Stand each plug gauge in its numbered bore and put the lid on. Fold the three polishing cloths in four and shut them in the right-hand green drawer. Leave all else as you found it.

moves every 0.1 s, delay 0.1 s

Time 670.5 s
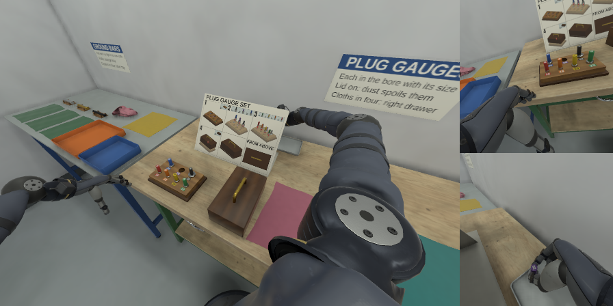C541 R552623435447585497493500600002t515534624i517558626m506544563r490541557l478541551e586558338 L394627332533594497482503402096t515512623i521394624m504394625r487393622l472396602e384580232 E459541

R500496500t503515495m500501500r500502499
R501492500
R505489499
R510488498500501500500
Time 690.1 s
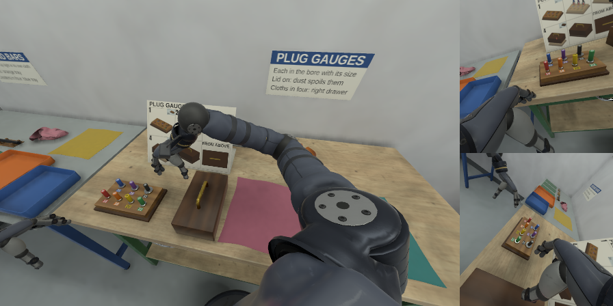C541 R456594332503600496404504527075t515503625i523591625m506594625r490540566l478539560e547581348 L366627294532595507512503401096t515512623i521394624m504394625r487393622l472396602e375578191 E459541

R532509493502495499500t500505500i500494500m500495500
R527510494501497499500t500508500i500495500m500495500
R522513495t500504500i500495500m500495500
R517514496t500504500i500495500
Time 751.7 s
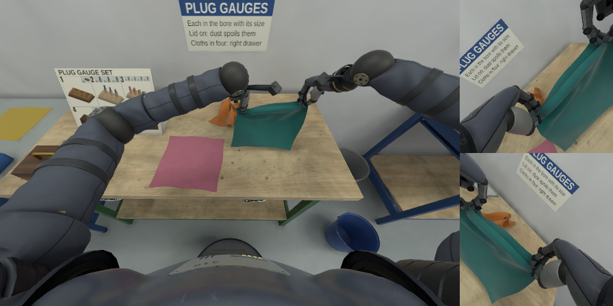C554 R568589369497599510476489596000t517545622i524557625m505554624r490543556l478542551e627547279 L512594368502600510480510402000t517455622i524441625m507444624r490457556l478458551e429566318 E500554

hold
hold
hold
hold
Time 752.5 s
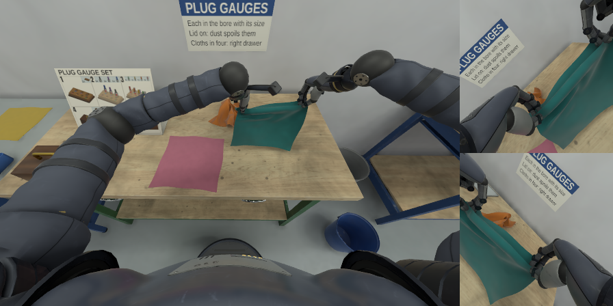C554 R568589369497599510476489596000t517545622i524557625m505554624r490543556l478542551e627547279 L512594368502600510480510402000t517455622i524441625m507444624r490457556l478458551e429566317 E500554

hold
hold
hold
hold
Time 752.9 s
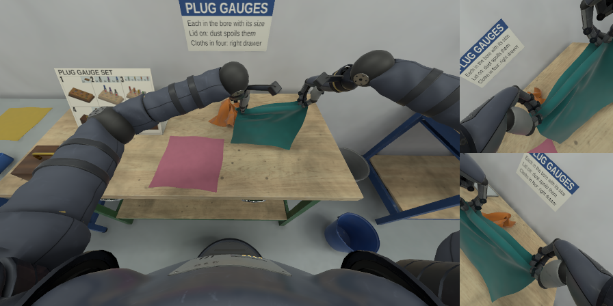C554 R568589369497599510476489596000t517545622i524557625m505554624r490543556l478542551e627547279 L512594368502600510480510402000t517455622i524441625m507444624r490457556l478458551e429566317 E500554

hold
hold
hold
hold
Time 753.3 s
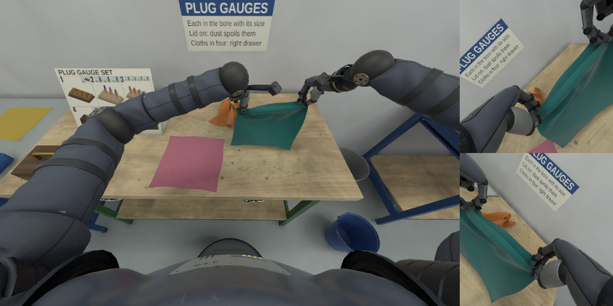C554 R568589369497599510476489596000t517545622i524557625m505554624r490543556l478542551e627547279 L512594368502600510480510402000t517455622i524441625m507444624r490457556l478458551e429566317 E500554

hold
hold
hold
hold
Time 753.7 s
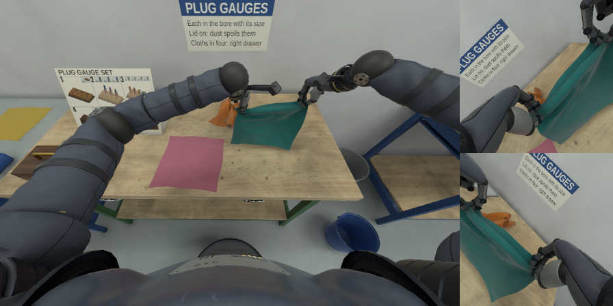C554 R568589369497599510476489596000t517545622i524557625m505554624r490543556l478542551e627547279 L512594368502600510480510402000t517455622i524441625m507444624r490457556l478458551e429566317 E500554

hold
hold
hold
hold
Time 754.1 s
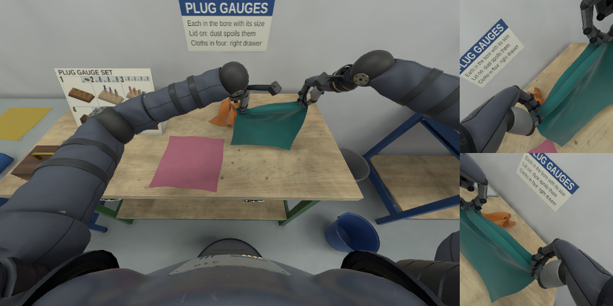C554 R568589369497599510476489596000t517545622i524557625m505554624r490543556l478542551e627547279 L512594368502600510480510402000t517455622i524441625m507444624r490457556l478458551e429566317 E500554

R501503503 L500503502
R502505506 L501507505
R504507512 L503512508
R506509516 L504516511
R507511517 L505518510
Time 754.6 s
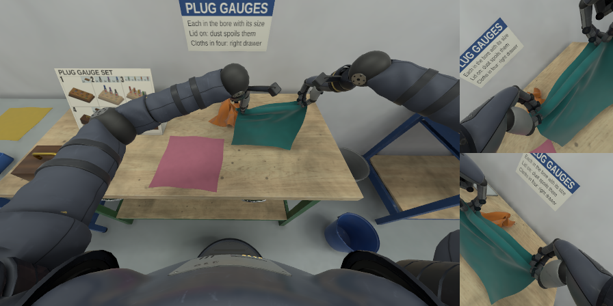C554 R569590372497599510476490596000t517545622i524557625m505554624r490543556l478542551e627548280 L513596370502600510480510402000t517455622i524441625m507444624r490457556l478458551e430567318 E500554

R506512513500501499500 L505519508e504506499
R505510500 L503516499e501505499
R503508487500500500500 L501512489
R502505479 L500508482
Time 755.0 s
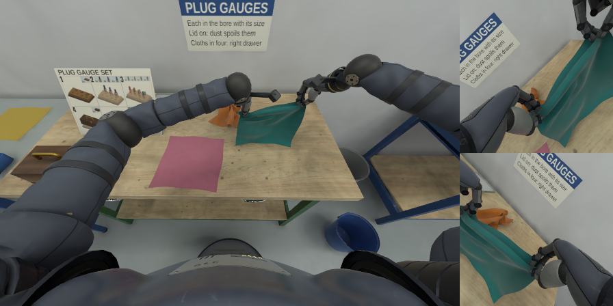C555 R571594376498600509476490597000t517545622i524557625m505554624r490543556l478542551e625549282 L515603372502600510480510402000t517455622i524441625m507444624r490457556l478458551e433569317 E500554

R502503477e509499484 L499506481
R502503477e510498482 L499506482
R501504478 L498507483
R501505478 L498507483
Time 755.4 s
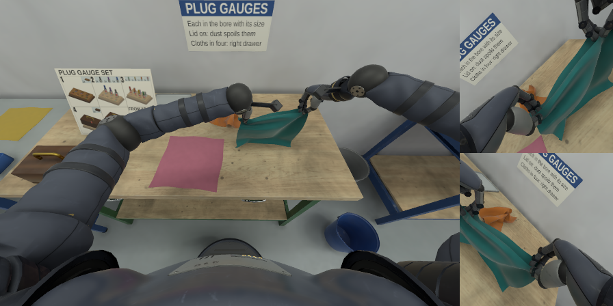C554 R572596367497599510476490596000t517545622i525557625m505554624r490543556l478542551e629549276 L515606365502599510480510402000t517455622i524441625m507444624r490457556l478458551e431572317 E500554

R501505478 L499507482
R501507478 L499508481
R501508479 L499510481
R501509479501500500500 L499511482501500500500
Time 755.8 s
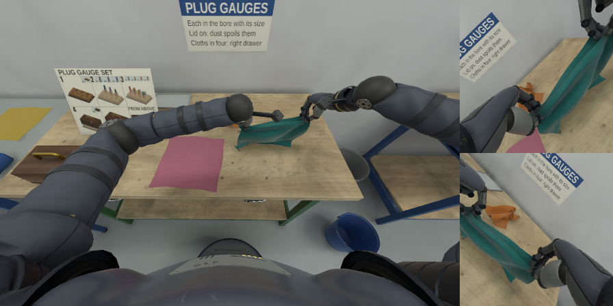C554 R572598358497600510476490596000t517545622i525557625m505554624r490543556l478542551e632550269 L515608358502599510480510402000t517455622i524441625m507444624r490457556l478458551e430575315 E500554

R501511480502500500500 L499512481
R501513480 L498514481501499500500e496507497
R501513481501500501500 L498514481502499500500
R501513481502501501500 L499514482
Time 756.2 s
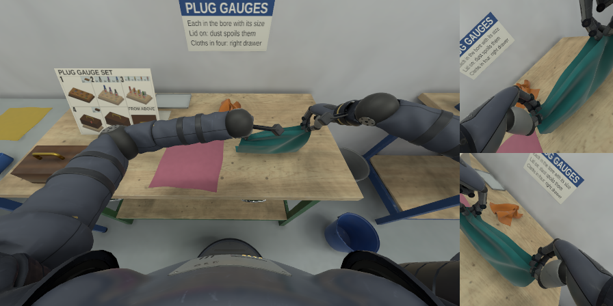C554 R572603350497599511476488596000t517545622i525557625m505554624r490543556l478542551e635552263 L515613350503599511481512403000t517455622i524441625m507444624r490457556l478458551e428578314 E500554

R501514481 L499515482501500500500
R501514481502500500500 L498516481501500500500
R501514482 L498515482502500500500
R501514482502500501500 L499515482
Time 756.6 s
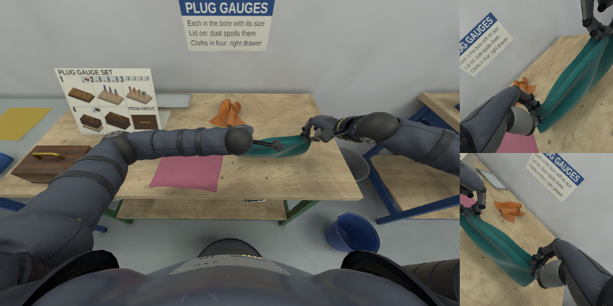C554 R572608342497599514476486596000t517545622i525557625m505554624r490543556l478542551e636553256 L515618342503599514481514403000t517455622i524441625m507444624r490457556l478458551e428582312 E500554

R501514481 L499515482501500500500
R501514481 L499515481501500500500
R501514481502500500500 L499515481502500500500e500509495
R500514481 L499515482e501509495
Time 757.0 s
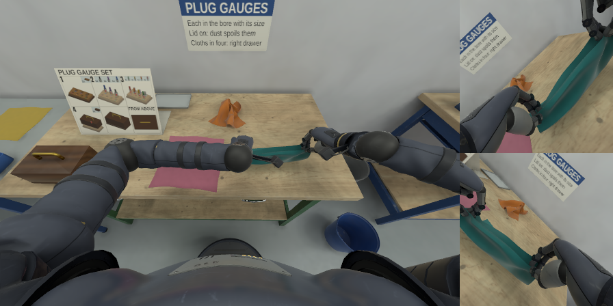C554 R572614335496599515476484596000t517545622i525557625m505554624r490543556l478542551e637553250 L515624335503599516481516403000t517455622i524441625m507444624r490457556l478458551e428587310 E500554

R500513482502500501500 L499515482501500500500e501509495
R501513482 L499515482501500500500e501511494
R501513482501500501500 L499514483502500500500e501511494
R501510486501500500500 L499511486e501508496
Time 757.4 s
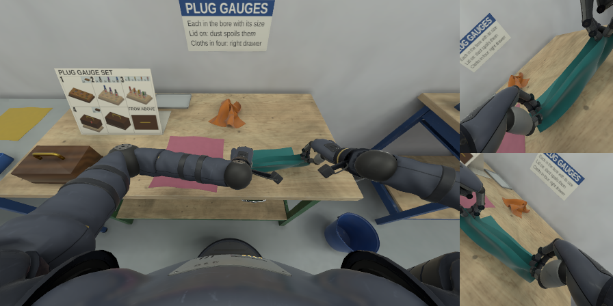C554 R572620328495598518476481595000t517545622i525557625m505554624r490543556l478542551e638553245 L515630328504598518480518404000t517455622i524441625m507444624r490457556l478458551e428591308 E500554

R500506491501500500500 L498508490
R500503495 L498505495
hold
hold
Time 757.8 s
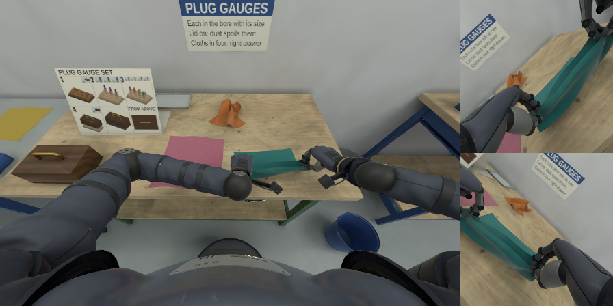C554 R572623324495598519476480595000t517545622i525557625m505554624r490543556l478542551e638553243 L515633324504598519481520404000t517455622i524441625m507444624r490457556l478458551e429593307 E500554

hold
hold
R500501502 L499501501
R500502506 L498502502
R499504512 L497503504
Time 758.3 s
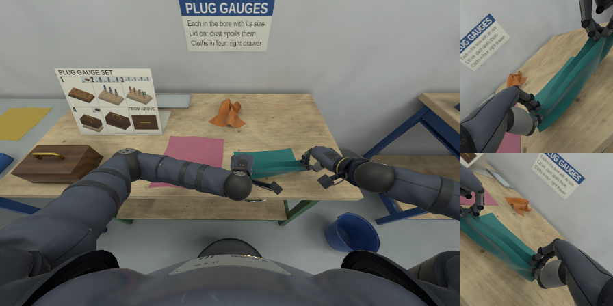C554 R572624325495598519476480595000t517545622i525557625m505554624r490543556l478542551e638553243 L515633324504598519481520404000t517455622i524441625m507444624r490457556l478458551e429593307 E500554

R498505516 L497504505
R498506517 L497504506
R498506517 L497504506
R498507517 L497504506
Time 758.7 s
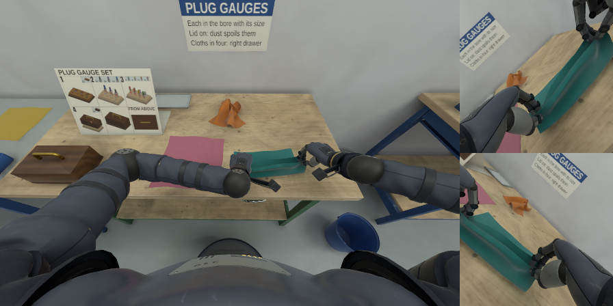C554 R571626331495598519476481595000t517545622i525557625m505554624r490543556l478542551e638555249 L514634326504598519481519404000t517455622i524441625m507444624r490457556l478458551e428593307 E500554

R499509516 L498505505
R499510515499501500500 L498506505499499500500
R499510513498501500500e494502519 L498506505497498500500
R499511512497502499500 L498506505496498500500
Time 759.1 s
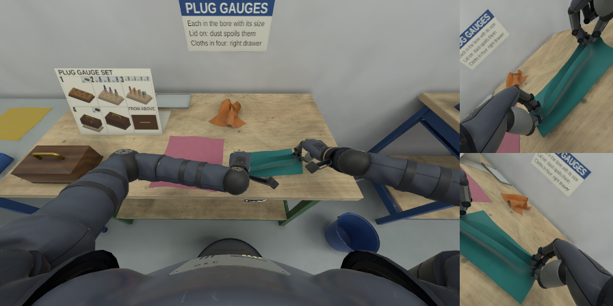C554 R570630338495598517477482596000t517545622i525557625m505554624r490543556l478542551e636558256 L514636329504598518482518403000t517455622i524441625m507444624r490457556l478458551e427593306 E500554

R499511511496503499500 L498506504495497501500
R499512509495503499500 L498507503495497501500
R500512508496502499500 L498507503495497501500
R500513507496502499500 L498508503494498501500
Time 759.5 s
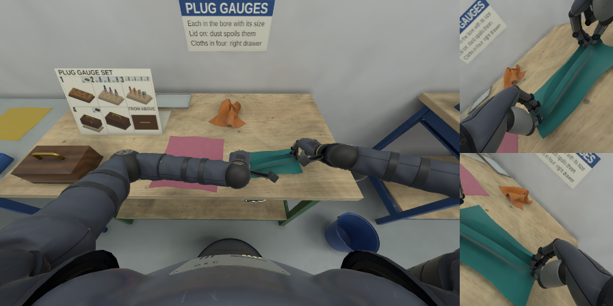C554 R570635342497599511480488597000t518545622i525557625m505554624r490543556l478542551e634559264 L514639330502599511485512402000t517455622i524441625m507444624r490457556l478458551e428594306 E500554

R500513507496503499500 L498508503494498501500
R500513508496503499500 L498508503495497501500
R500513507496502499500 L499507503495497501500e502499502
R501511506496502499500 L499506503496498501500
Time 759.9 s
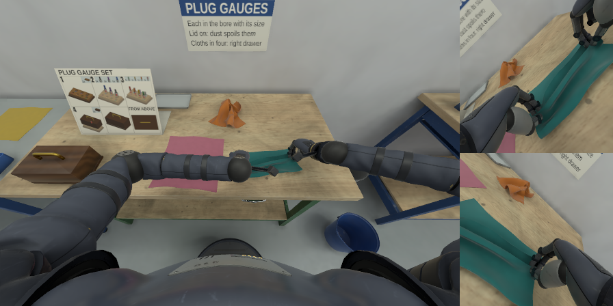C554 R569640345498600505483494598000t518545622i525557625m505554624r490543556l478542551e631561270 L513642331501600503489504401000t517455622i524441625m507444624r490457556l478458551e429594306 E500554

R501508504 L498504502497499500500
R501505502499501499500
hold
hold
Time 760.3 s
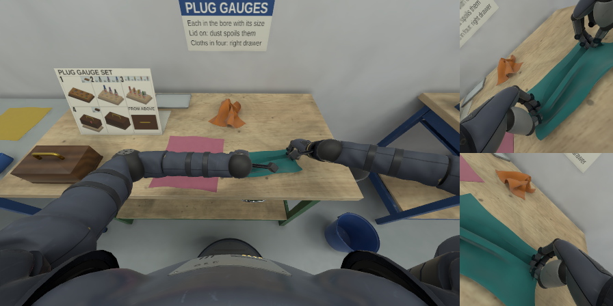C554 R569643347500600502484498599000t518545622i525557625m505554624r490543556l478542551e629562273 L513643332501600500490500400000t517455622i524441625m507444624r490457556l478458551e429594306 E500554

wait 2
Rt500519491i497488495m500491495r500500501 L499502499t501482491i498513495m499511495r500501501
R502502499t499508497i498493498m500496499r500498503l500500502 Lt499493497i499508498m499505498r500502503l501502502
Rt498495502i499499500m501502501r500498506l501497505 L498502499t498506501i500502499m499498500r500501505l500501504
R501502499t497489502i499503500m501506501l500498504 L498502500t497512502i500498500m499494500r500502506l500502505
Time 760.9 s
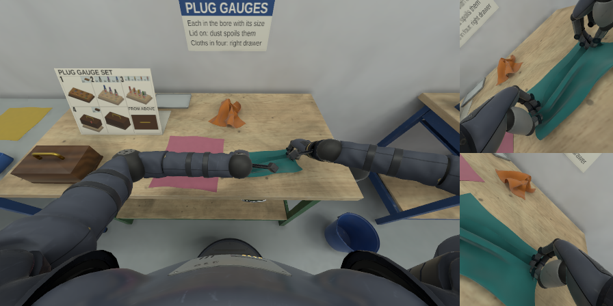C554 R569643347500600502484498599000t518545622i525557625m506554624r490542557l478542552e629562273 L513643332501600500490500400000t518455622i524441625m507444625r490458557l478459552e429594306 E500554

R501502500t496487502m501506501l500499503 L499502501t497515502i499496500m500492500r500501504l500501504
R500502500t497488501i500504500m500506501r500500502l500500502 L500502502t498512502m500494501r500500502l500500502
R499502501t499495501r500500502 L500501503t500508501i500495500m500494501r500500502l501500502
Rt500497500i500503500m500503500r500500502l500500502 L500501503i500496500r500500502
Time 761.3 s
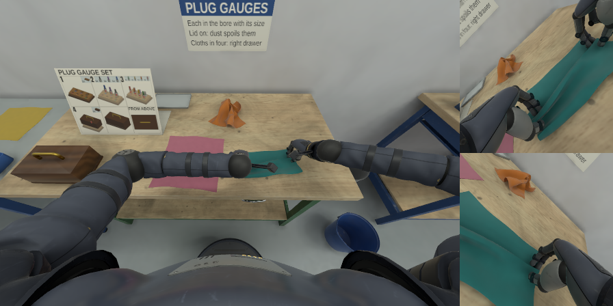C554 R570644347500600502485498599012t515533624i524560625m506560625r490541562l478540556e629562273 L513644333500600500490500400017t515469624i523437625m506437625r490459562l478461557e429594306 E500554

R499501502r500500502 L500500503t501504500i500495500m500495500
R500501502t501497500i500504500m500504500r500500502l500500502 L500500503m500497500r500500502l500500502
R500500502t501497500m500503500l501500501 L500500504t500505500i500495500m500495500
R500501502t501496500i500504500m500504500r500500501l501500501 L500500504t500503500i500497500
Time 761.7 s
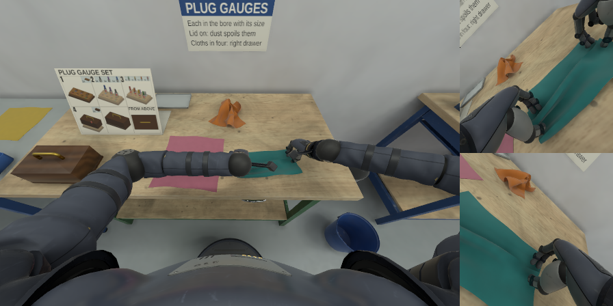C554 R569644348500600502485498599019t514530624i524563625m506563625r490541565l478539558e629563274 L513644334500600500490500400027t515474624i523432625m506432625r490459565l479461558e429594307 E500554

R499501502t501496500 L500500503t500506500i500495500m500494500r500501501
R499500502t501495500i500503500m500504500 L500500503t500503500i500497500m500497500
R499500502t501495500 L500500503t500506500i500494500m500494500
R500501503t501494500i500504500m500504500 L500500504t500503500i500497500m500497500
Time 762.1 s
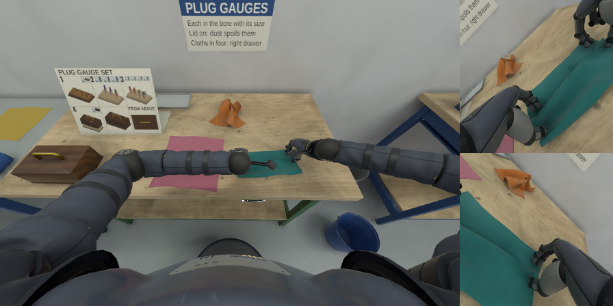C554 R569644349500600502485498599026t515526624i524567625m506567625r490541566l479539559e629563275 L513644336500600500490500400037t515479624i523427625m506427625r490460566l478461560e429593307 E500554

Rt500495500i500503500m500502500 L500500504t500506500i500494500m500494500
R500500502t500494500i500504500m500503500 L500500503t500503500i500497500m500497500
R500500502 L500500503t500507500i500494500m500494500
R500500502t500494500i500503500m500504500 L500500503t500503500i500497500m500497500
